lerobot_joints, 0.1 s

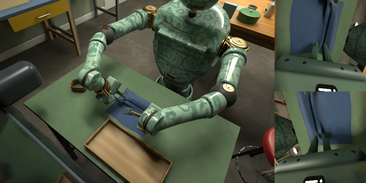R joints 105 15 -91 53 -97 123 -87, 571 -74 885, -49 34 -80, 85 -1 -53, 16. L joints 105 14 -91 51 -99 125 -89, 574 73 883, -50 -34 -80, -85 0 53, 16. Torso joints 188. Base. Camera 935 235 1505, -55 -34 -76, -59 80 7
{"right_j1.pos": 105.2, "right_j2.pos": 15.5, "right_j3.pos": -91.5, "right_j4.pos": 52.9, "right_j5.pos": -96.8, "right_j6.pos": 123.0, "right_j7.pos": -86.7, "right_grip.pos": 14, "left_j1.pos": 104.7, "left_j2.pos": 14.2, "left_j3.pos": -90.9, "left_j4.pos": 50.6, "left_j5.pos": -98.8, "left_j6.pos": 124.8, "left_j7.pos": -88.9, "left_grip.pos": 14, "t1.pos": 187.8, "forward.pos": 0.0, "left.pos": 0.0, "turn_left.pos": 0.0}

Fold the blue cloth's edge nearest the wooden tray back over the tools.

{"right_j1.pos": 106.1, "right_j2.pos": 18.0, "right_j3.pos": -88.9, "right_j4.pos": 58.9, "right_j5.pos": -98.8, "right_j6.pos": 115.7, "right_j7.pos": -81.5, "right_grip.pos": 16, "left_j1.pos": 105.4, "left_j2.pos": 17.1, "left_j3.pos": -87.7, "left_j4.pos": 57.0, "left_j5.pos": -100.6, "left_j6.pos": 117.0, "left_j7.pos": -82.9, "left_grip.pos": 16, "t1.pos": 188.0, "forward.pos": -0.1, "left.pos": 0.0, "turn_left.pos": 0.0}
